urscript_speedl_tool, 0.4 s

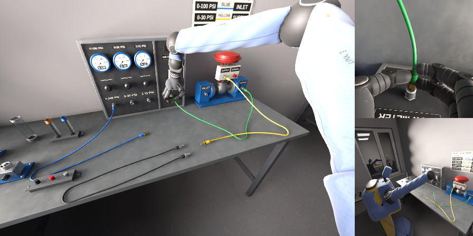R -24 425 775, -8 97 24, -93 2 -37, 6, tips 0 -16 160, 15 11 159, -15 13 162. Base. Head -3 36. Camera 522, 0 59 81, 100 0 0

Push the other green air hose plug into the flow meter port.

speedl(in_tool([-0.022, -0.002, 0.006, 0.00, 0.00, 0.00]), a=5)
rq_move(255)
set_thumb([0.000, 0.009, -0.007])
set_index([0.000, -0.006, -0.007])
set_middle([0.000, -0.009, -0.008])
set_base([0.000, 0.000, 0.000])
set_head([0.00, 0.00])
